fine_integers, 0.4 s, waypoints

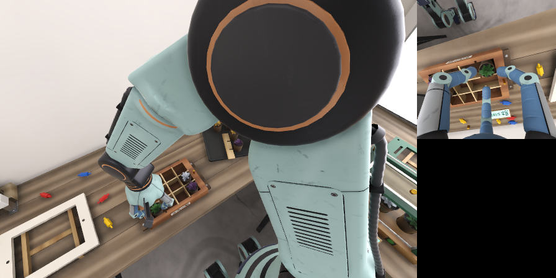R 307 197 84, 0 0 -100, 67 74 0, 43, tips 0 -29 146, 26 15 147, -26 15 147. Base. Camera 39 171 657, 53 -33 -78, -52 -85 0
30668,19731,8380,11355,29281,-17,4281,0,-2904,14640,2563,1514,14682,-2551,1462,14655,0,0,0

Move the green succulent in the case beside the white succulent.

30581,19807,5287,11371,29299,32,4482,0,-3004,14640,2620,1512,14679,-2651,1562,14655,5,1,0
